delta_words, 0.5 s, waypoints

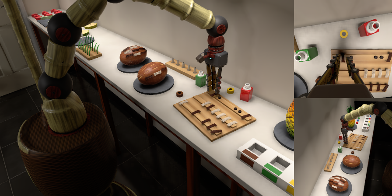R 241 603 938, 1 100 -2, 48 -2 -88, 22. Base. Camera 1510, -6 55 83, 99 11 0

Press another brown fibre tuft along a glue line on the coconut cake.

R left 1 down 10 near 1 tipright 1 B500500500
